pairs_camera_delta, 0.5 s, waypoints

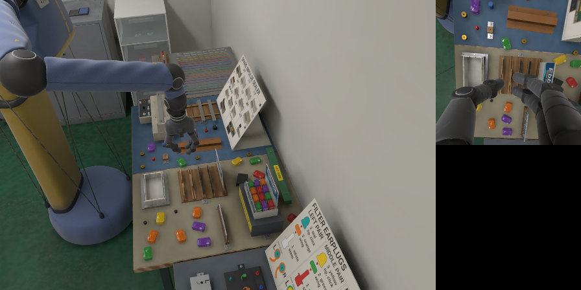R -137 14 1466, 3 64 76, 98 -17 11, 15, tips 0 -19 177, 15 18 178, -15 18 178. Base. Camera 1188, -3 -74 -67

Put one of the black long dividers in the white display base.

position x=+25 y=+2 z=-20 rotation rx=-7.8 ry=+0.5 rz=+0.6 grip=+1 thumb thumb_x=+0 thumb_y=+0 thumb_z=+0 index index_x=+0 index_y=+0 index_z=+0 middle middle_x=+0 middle_y=+0 middle_z=+0 | base forward=+0 left=+0 turn_left=+0.0
